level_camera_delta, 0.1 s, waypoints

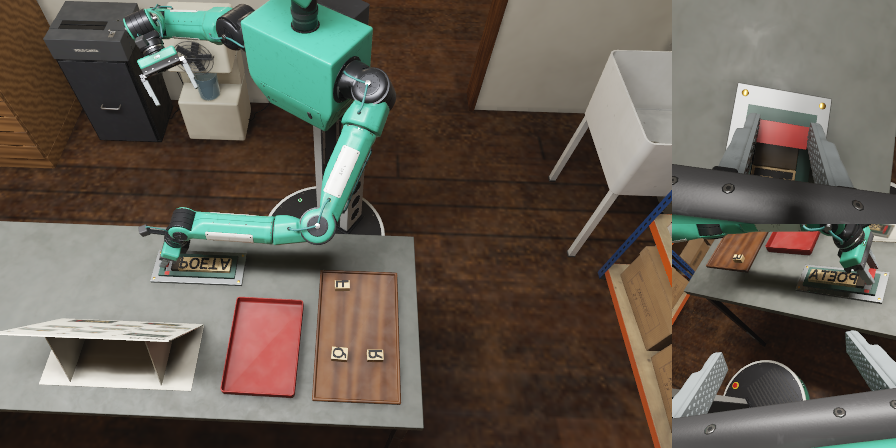R -465 1019 1147, 43 65 -63, -88 15 -44, 110. L -515 1339 781, -49 87 2, 4 0 100, 44. Base. Camera 1405, 0 83 56, 100 0 0

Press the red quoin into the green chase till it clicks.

R500500500500500500500 L501499500500500500485 B500500500
